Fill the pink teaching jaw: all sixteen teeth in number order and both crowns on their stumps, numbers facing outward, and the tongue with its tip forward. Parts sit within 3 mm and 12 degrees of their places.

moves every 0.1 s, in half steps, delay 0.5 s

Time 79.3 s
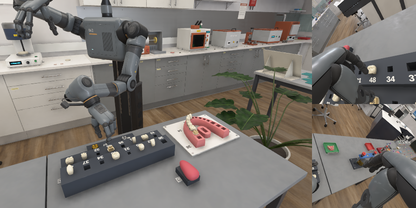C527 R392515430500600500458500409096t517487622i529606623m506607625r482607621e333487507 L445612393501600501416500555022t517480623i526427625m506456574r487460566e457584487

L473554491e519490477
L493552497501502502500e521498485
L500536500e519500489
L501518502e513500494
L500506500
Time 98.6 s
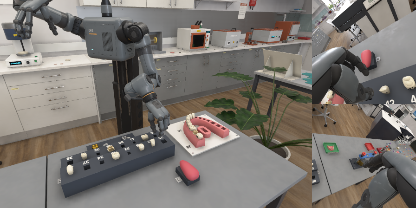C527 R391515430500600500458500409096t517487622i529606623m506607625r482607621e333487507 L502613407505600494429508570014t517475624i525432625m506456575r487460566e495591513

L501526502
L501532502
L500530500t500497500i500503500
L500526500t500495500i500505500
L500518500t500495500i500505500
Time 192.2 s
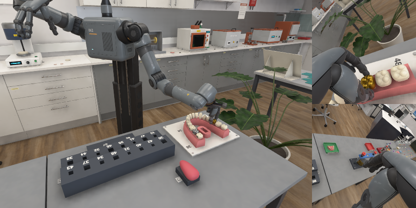C527 R391515430501600500458500409096t517487622i529606623m506607625r482607621e333487507 L580628460501600502441502419017t516478624i525434625m506455564r486457556e504587504

L498498501t501500500m500500506r500501505
Lt501499500m500500506r500501505
Lr500501505
Lm500500503
hold
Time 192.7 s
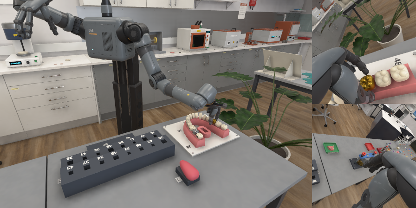C527 R392515430500600500458500409096t517487622i529606623m506607625r482607621e333487507 L581628460501600502441502419025t516483624i526427625m506456568r487458560e504587504

L500498500m500500501
L500490500
L500474500
L499454498t500504500i500496500
L498436497500504500500t500509500i501490500e514494503
L493442488503516501500t500511500i501489500
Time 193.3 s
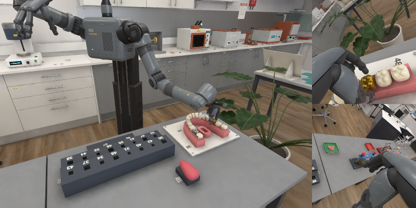C527 R392515430500600500458500409096t517487622i529606623m506607625r482607621e333487507 L581628460501600502441502419024t517482624i526426625m506456575r487459566e504587504

L488464477503528501500
L485484472501534502500
L484492470502536503500
L486494469504536502500
L486496469503536501500
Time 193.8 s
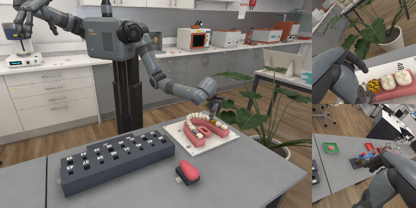C527 R392515430500600500458500409096t517487622i529606623m506607625r482607621e333487507 L580616459501600502438503421033t517487624i527420626m506456575r487459566e506586505

L484498470503536501500
L482500471503536501500
L483500468503536501500
L483500468503536501500
L484498470503536501500e510498517
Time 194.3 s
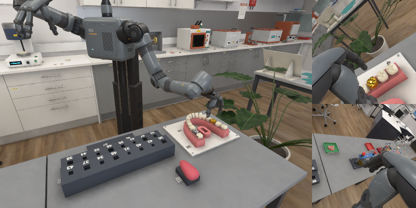C527 R392515430500600500458500409096t517487622i529606623m506607625r482607621e333487507 L576612451501600505416503446042t517493624i527415626m506456575r487459566e506587508

L484500470503536501500e512496516
L486500469503536501500
L486500469502536499500
L483498468502536499500
L481498469502536499500
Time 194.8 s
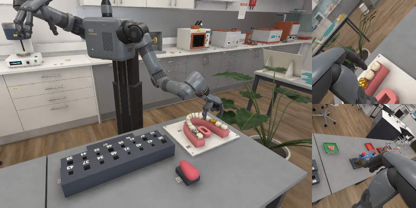C527 R392515430500600500458500409096t517487622i529606623m506607625r482607621e333487507 L572612442502600508403504478042t517493624i527415626m506456575r487459566e507587512

L483500468502536499500
L483500468502536499500
L484500470502536499500
L484500470502536499500
L483500468502536499500
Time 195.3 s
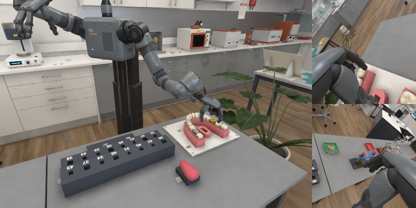C527 R392515430500600500458500409096t517487622i529606623m506607625r482607621e333487507 L568612433506599510401505513042t517493624i527415626m506456575r487459566e509586515

L484500470502536499500e520490506
L482500471502536499500
L481498469502536499500
L483498468501534497500
L484500470501536497500
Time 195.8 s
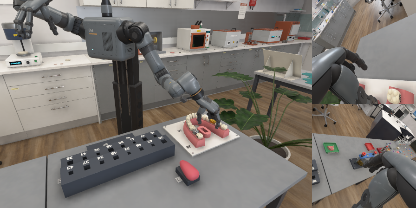C527 R392515430500600500458500409096t517487622i529606623m506607625r482607621e333487507 L564612425511599509411505546042t517493624i527415626m506456575r487459566e512584517

L482502471501536497500
L483500468501536497500
L483500468501536497500
L482498471501536497500
L482500471501536497500
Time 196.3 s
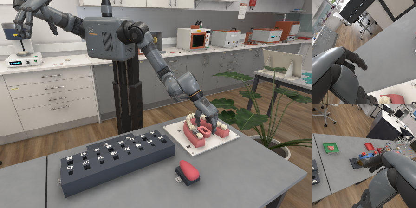C527 R392515430500600500458500409096t517487622i529606623m506607625r482607621e333487507 L559612416515599507432505573042t517493624i527415626m506456575r487459566e517581517

L482500471499536498500
L482500471499536498500
L484498470501536497500
L484498470501536497500
L482500471499534498500
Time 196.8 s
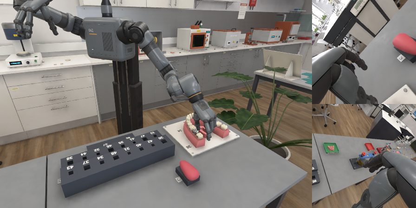C527 R392515430500600500458500409096t517487622i529606623m506607625r482607621e333487507 L554612407520598502462506592042t517493624i527415626m506456575r487459566e522578516

L482500471499534498500
L482500471499536498500
L482498471498536497500
L482500471498536497500
L484500470499536498500
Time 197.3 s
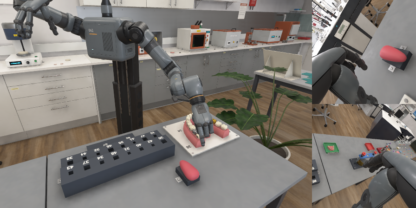C527 R392515430500600500458500409096t517487622i529606623m506607625r482607621e333487507 L550612398522597495496506600042t517493624i527415626m506456575r487459566e527572512

L484500470499536498500
L484500470498536497500
L483502473496536498500
L483502473497536499500
L482504471499536498500
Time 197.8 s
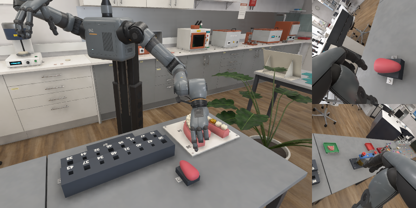C527 R392515430500600500458500409096t517487622i529606623m506607625r482607621e333487507 L545612389522597487530506595042t517493624i527415625m506456575r487459566e531566505

L484508470498536497500
L485512472496536498500
L488522477497530499500
L492536484499520498500
L495544491499510498500
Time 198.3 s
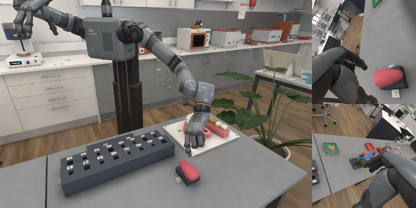C527 R392515430500600500458500409096t517487622i529606623m506607625r482607621e333487507 L540613381518596478561507579042t517493624i527415625m506456575r487459566e531561494

L496538498500504500500
L498524501
L501510502
hold
hold
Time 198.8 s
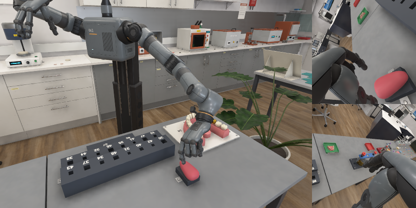C527 R392515430500600500458500409096t517487622i529606623m506607625r482607621e333487507 L537620374513595472580507560042t517493624i527415625m506456575r487459566e524560482

L500498500
L500506500
L500518500498500501500
L498528501
L500532500
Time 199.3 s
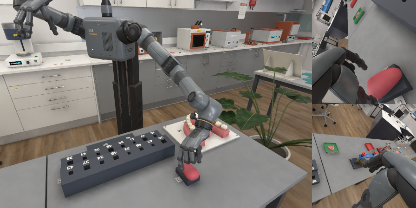C527 R392515430500600500458500409096t517487622i529606623m506607625r482607621e333487507 L536625374512595472580507559042t517493624i527415625m506456575r487459566e522561480

L500528500t500496500i500503500
L500522500
L500514500
Lt500497500i500503500
Li500503500
Li500504500
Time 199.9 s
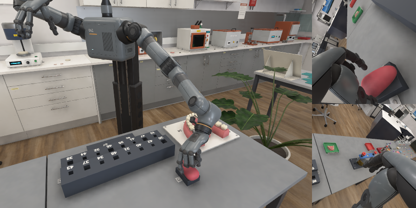C527 R392515430500600500458500409096t517487622i529606623m506607625r482607621e333487507 L536631374512595471580508559041t517493624i527415626m506456575r487459566e519562477

Lt500498500i500505500
Lt500497500i500506500
Lt500497500i500506500
Lt500501500i500502500
Lt500496500i499505499m500500499
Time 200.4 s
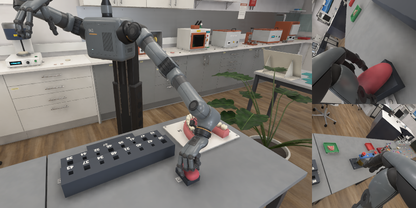C527 R392515430500600500458500409096t517487622i529606623m506607625r482607621e333487507 L536633374512595471580508559034t517488624i527419625m506456575r487459566e518561476

L501490502t500492499i499509498m500500497r500500497
L501474502t501489499i499511498
L501450502m500500497r500500497
L499426503t501488499i499512498m500500497r500500497
L504414514m500500497r500500497
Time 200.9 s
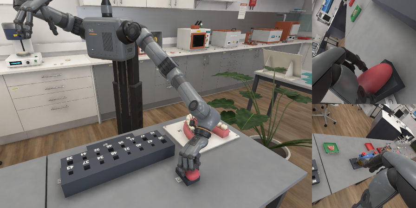C527 R392515430500600500458500409096t517487622i529606623m506607625r482607621e333487507 L536633374512595471580508559031t517487624i526424626m506456575r487459566e518561476

L514414534m500500497r500500497
L528430558e553480568
L537456580501500502500m500500497r500499497e551484579
L545480592504500502500
L547494596
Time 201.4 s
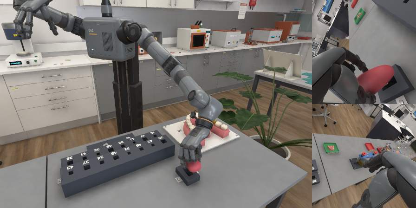C527 R392515430500600500458500409096t517487622i529606623m506607625r482607621e333487507 L537618375512595471580508559029t516486624i526426625m506456570r487459561e526560484

L547500596t502488499m500500497r500499498
L547502596502500503500
L547502596
L545502597
L545502597503500501500
